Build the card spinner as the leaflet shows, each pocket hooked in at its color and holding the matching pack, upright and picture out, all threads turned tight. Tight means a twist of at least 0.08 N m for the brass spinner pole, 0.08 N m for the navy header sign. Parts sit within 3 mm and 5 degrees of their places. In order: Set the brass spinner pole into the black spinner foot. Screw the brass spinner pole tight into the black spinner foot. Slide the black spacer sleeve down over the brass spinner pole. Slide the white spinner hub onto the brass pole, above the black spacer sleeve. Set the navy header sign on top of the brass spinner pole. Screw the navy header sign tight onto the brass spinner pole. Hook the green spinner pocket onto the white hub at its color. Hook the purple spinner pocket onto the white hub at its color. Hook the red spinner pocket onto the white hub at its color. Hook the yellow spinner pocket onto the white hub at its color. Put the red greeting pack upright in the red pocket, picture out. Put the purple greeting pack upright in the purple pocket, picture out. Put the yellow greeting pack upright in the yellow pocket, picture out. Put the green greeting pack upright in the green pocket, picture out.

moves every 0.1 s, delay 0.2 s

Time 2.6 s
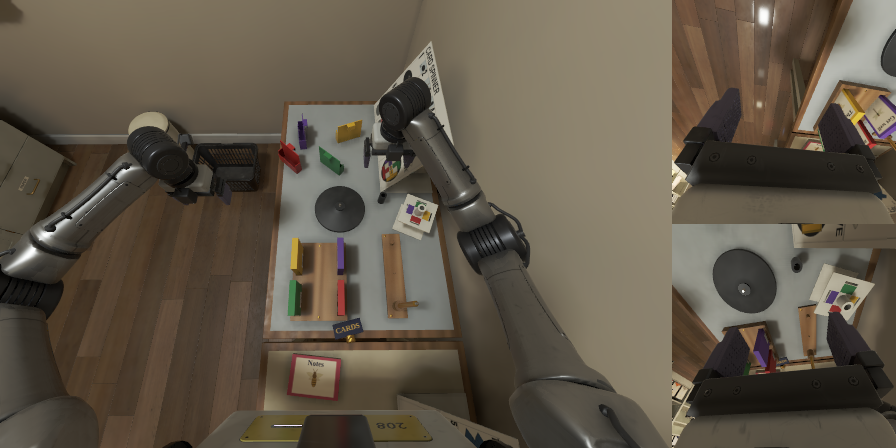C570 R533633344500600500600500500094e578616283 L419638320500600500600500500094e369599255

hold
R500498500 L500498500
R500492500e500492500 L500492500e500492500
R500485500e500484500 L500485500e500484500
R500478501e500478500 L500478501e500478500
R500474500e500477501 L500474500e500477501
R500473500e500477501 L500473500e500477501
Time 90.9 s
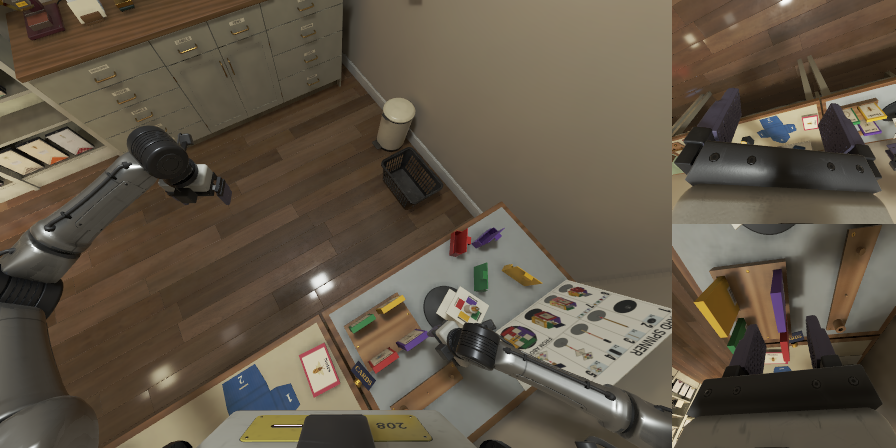C568 R571692231494600496557500418050e640609198 L419637323500600500600500499094e368598259

R447516464498496503500
R447515464498496503500
R448516465498497503500
R448517465497497503500e461528482
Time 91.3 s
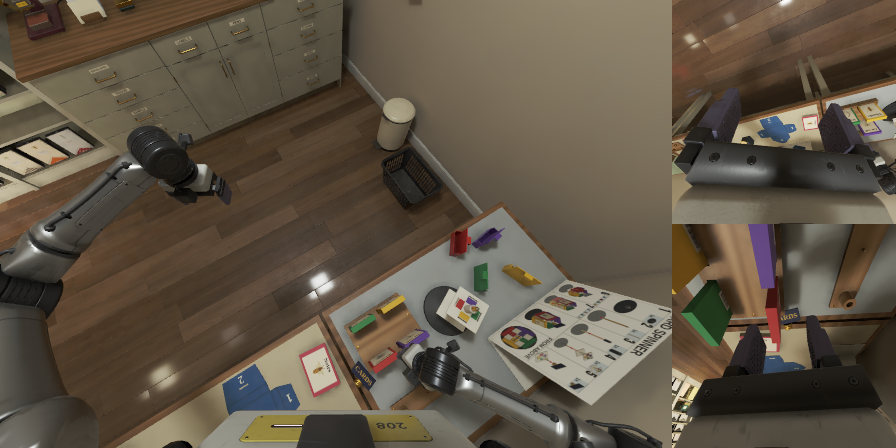C568 R549698217490599492561500421050e626626188 L419637323500600500600500499094e368598259

R451521466498496503500e461525485
R455527469498496502500e461522487
R462534474498497502500e464519490
R468539479498498502500e467516494
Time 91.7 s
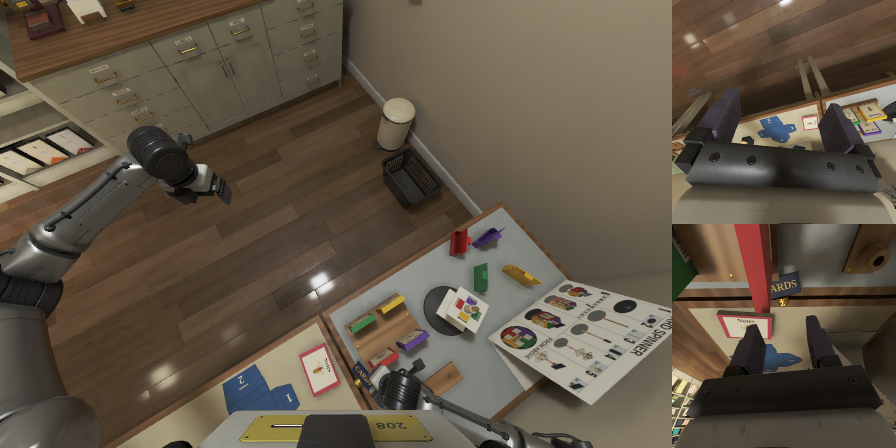C568 R527706203487598489565500424050e609638180 L419637323500600500600500499094e368598259

R478538486e474513498
R486533490499499501500
R494523496
R499513499
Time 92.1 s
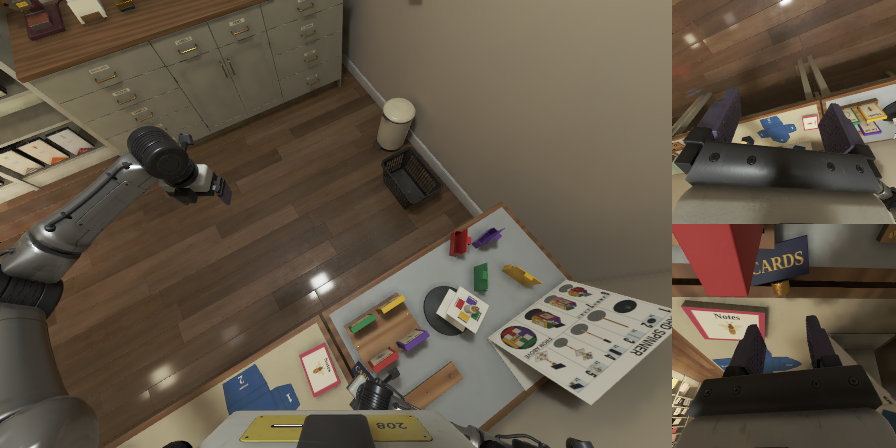C568 R515722195485598486567500426050e595645178 L419637323500600500600500499094e368598259

R500506500
hold
R500500500
hold
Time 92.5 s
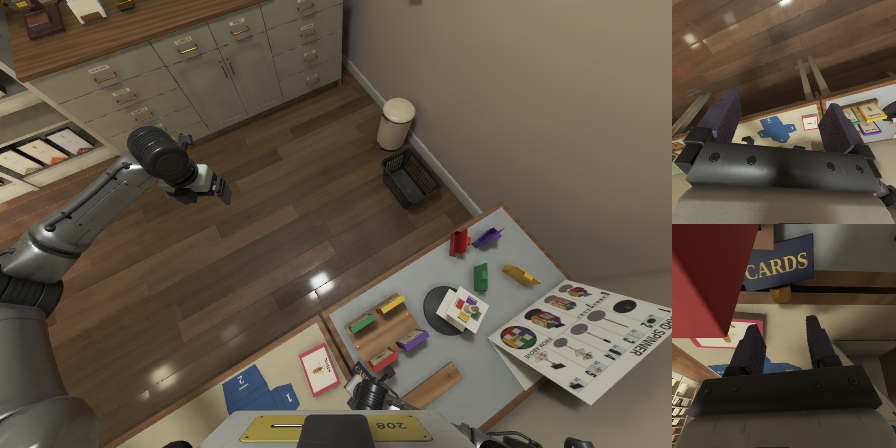C568 R514727194485598486568500426050e592647178 L419637323500600500600500499094e368598259

R501500500
R501504500
R501510500
R501517500
R501523500
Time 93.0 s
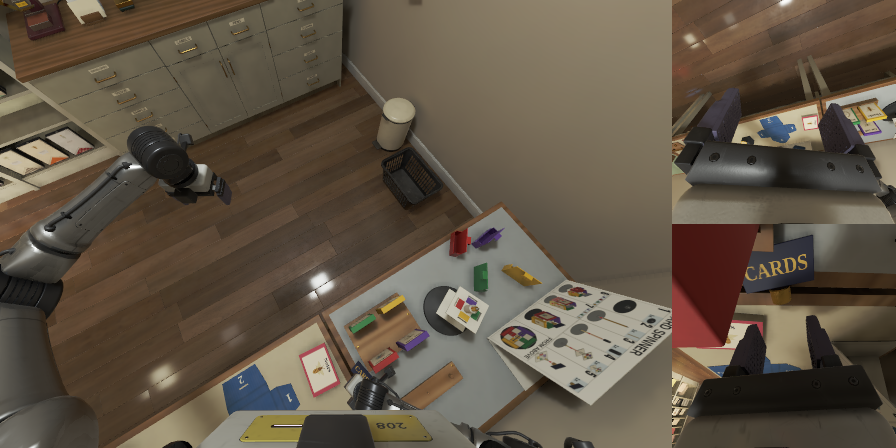C568 R515728194485598486568500426050e592647178 L419637323500600500600500499094e368598259

R501525500
R500524500
R500518500
R500512500e496503506
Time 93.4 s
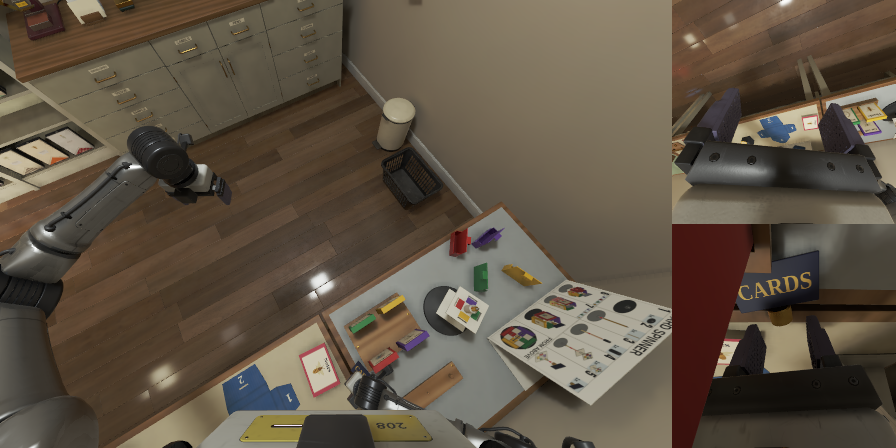C568 R515738194485598486568500426050e588649179 L419637323500600500600500499094e368598259

R500505500500499500500
hold
hold
R500500500500500500460
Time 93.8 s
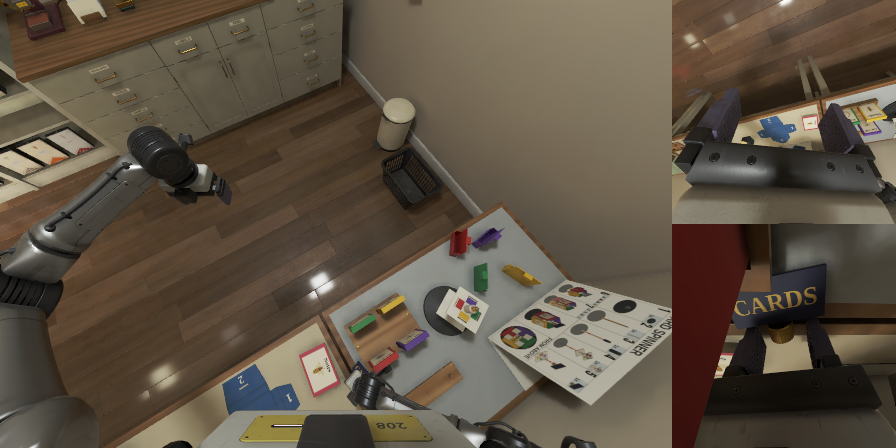C568 R515742194485598486568500427050e586650181 L419637323500600500600500499094e368598259

R500500500500500500460
R500500500500500500460
hold
R500500500500500500460
R500500500500500500461
hold
